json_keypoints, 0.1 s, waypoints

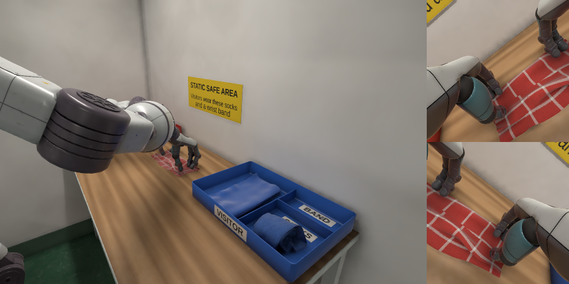R 732 -95 21, -1 0 -100, 100 9 -1, 26, tips 21 35 153, 30 81 155, 6 82 154. L 739 89 23, -1 0 -100, -99 12 1, 26, tips 22 -35 153, 30 -82 155, 6 -81 154. Base. Camera 294 -886 477, 56 75 -36, 80 -59 1
{"right": {"points": [732.2, -95.3, 141.5, 708.6, -97.5, 21.6, 754.5, -93.2, 21.3], "thumb": [21.4, 34.8, 153.3], "index": [30.0, 81.3, 155.0], "middle": [6.0, 81.5, 154.3]}, "left": {"points": [739.5, 89.6, 143.2, 715.8, 92.0, 23.3, 761.8, 86.6, 23.1], "thumb": [21.5, -34.8, 153.4], "index": [29.8, -81.7, 155.0], "middle": [5.8, -81.4, 154.3]}, "base": [0.0, 0.0, 0.000]}

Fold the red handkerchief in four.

{"right": {"points": [732.0, -95.3, 141.4, 708.5, -97.6, 21.5, 754.4, -93.2, 21.3], "thumb": [21.3, 34.9, 153.3], "middle": [6.0, 81.6, 155.1]}, "left": {"points": [733.9, 88.7, 141.2, 710.4, 91.2, 21.3, 756.0, 85.8, 21.1], "thumb": [21.8, -35.1, 153.5], "middle": [5.9, -81.5, 155.0]}, "base": [0.2, 0.1, 0.000]}
